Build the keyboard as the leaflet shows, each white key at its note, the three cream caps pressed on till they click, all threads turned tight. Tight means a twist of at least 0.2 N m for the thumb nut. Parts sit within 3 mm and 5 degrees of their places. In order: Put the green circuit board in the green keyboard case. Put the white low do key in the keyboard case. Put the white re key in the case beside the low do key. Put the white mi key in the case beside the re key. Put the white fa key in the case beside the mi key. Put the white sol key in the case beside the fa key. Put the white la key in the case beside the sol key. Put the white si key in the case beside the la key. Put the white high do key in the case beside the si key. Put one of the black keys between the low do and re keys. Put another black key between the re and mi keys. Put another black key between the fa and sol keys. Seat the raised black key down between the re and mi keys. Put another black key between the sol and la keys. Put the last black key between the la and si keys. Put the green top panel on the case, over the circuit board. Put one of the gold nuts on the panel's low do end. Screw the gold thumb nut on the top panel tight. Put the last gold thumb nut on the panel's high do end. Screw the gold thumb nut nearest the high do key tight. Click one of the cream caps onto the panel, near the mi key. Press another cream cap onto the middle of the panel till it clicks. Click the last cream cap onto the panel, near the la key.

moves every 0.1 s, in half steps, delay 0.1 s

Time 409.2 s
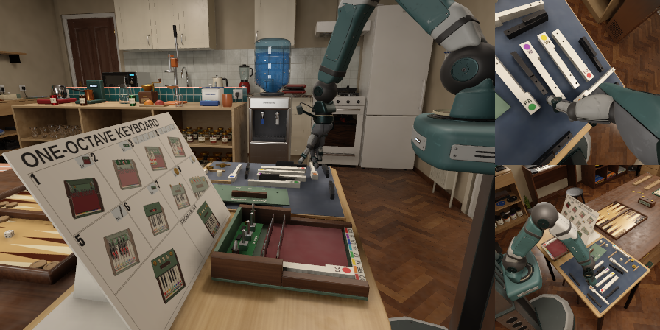C516 R559568486500580440501560580000t575540609i521549622m505540564e589430462

R525502609500528500500
R521508588501522502500
R514512563502516501500
R506514536
R502512514500504500500
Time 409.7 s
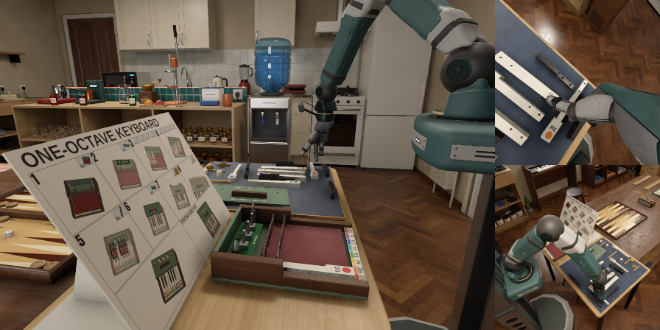C516 R564570508488580441517560578000t575540609i521549622m505540564e594436474

hold
hold
hold
Rt484517500i500498499
hold
Rt487515499
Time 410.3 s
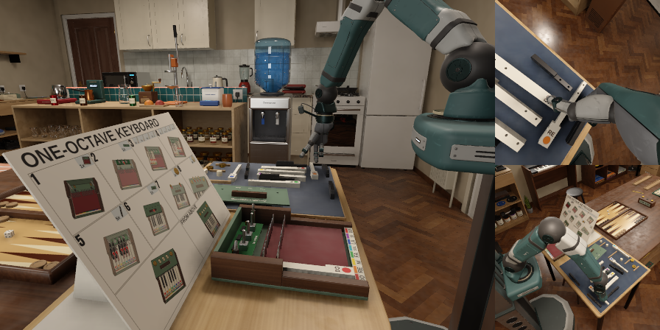C516 R565571509487580441517560578000t571544610i521549622m505540564e594437475

Rt494510496
hold
Rt497504498
hold
hold
Rt498500500
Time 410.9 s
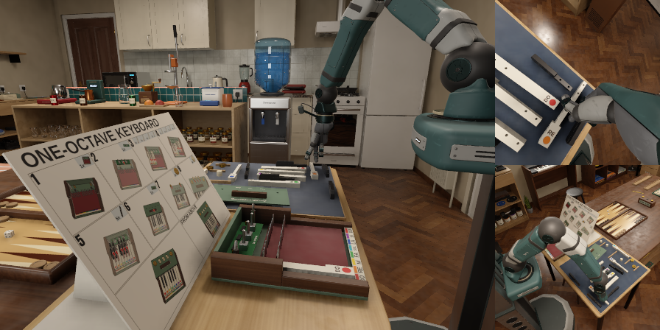C516 R565571509487580441517560578000t555562607i521548622m505540564e594437475

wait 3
R500508500t500498501
R500518500
R502530499t500498501
R502536499
R500532500
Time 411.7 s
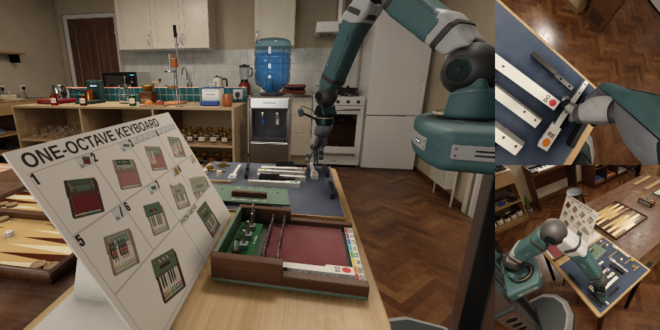C516 R565575509487580441517560578000t554560608i521548622m505540564e593440477

R498524501
R498514501
R496506501
hold
hold
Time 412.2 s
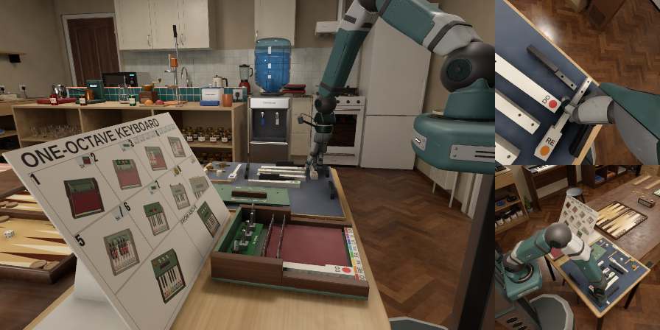C516 R564580509487580441517560578000t554560608i521548622m505540564e591443480

hold
Rt496501501
hold
Rt496501501
Rt496501501
Rt496501501
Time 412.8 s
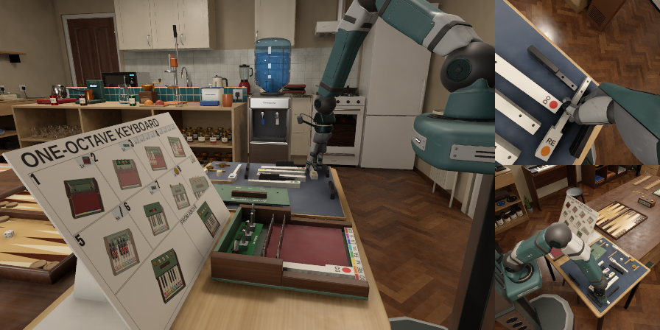C516 R564580509487580441517560578000t550561609i521548622m505540564e591443480

Rt496500501
Rt496498502
Rt496497502
Rt496497502
Rt496498502
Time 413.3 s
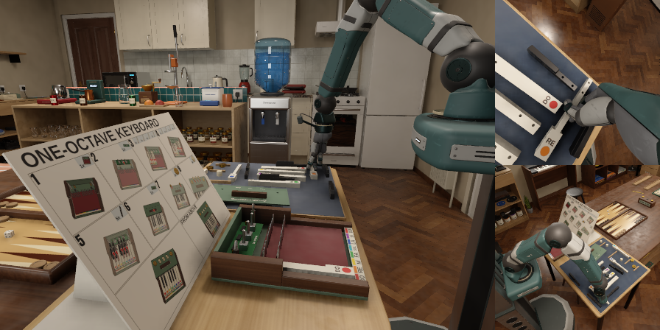C516 R564580509487580441517560578000t546560611i521547621m505540564e591443480

Rt496499502
Rt496499501i500502500
hold
R500498500
R500494500
R500482500
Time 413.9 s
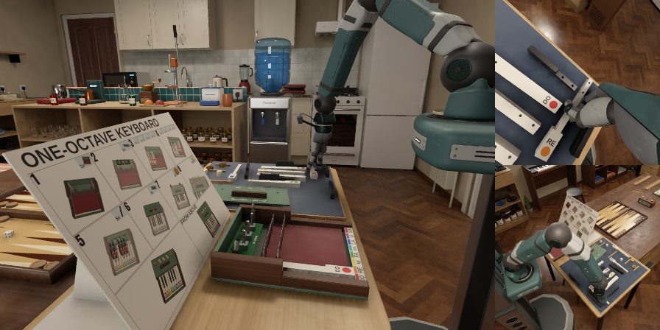C516 R564580509487580441517560578000t545560610i521548621m505540564e591443480

R499470498
R500458494500498500500
R497454488500496500500
R490458465500490500500
R485470440500482500500
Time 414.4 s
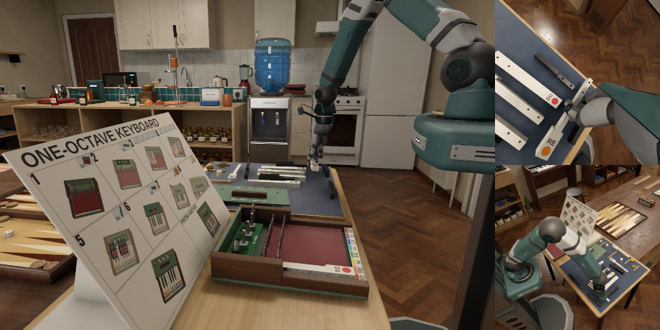C516 R564571507488580441516560578000t545560610i521548621m505540564e594438475

R477482413500474500500
R472490396500470500500
R470494390500468500500
R472496389500468500500
R472496387500468500500
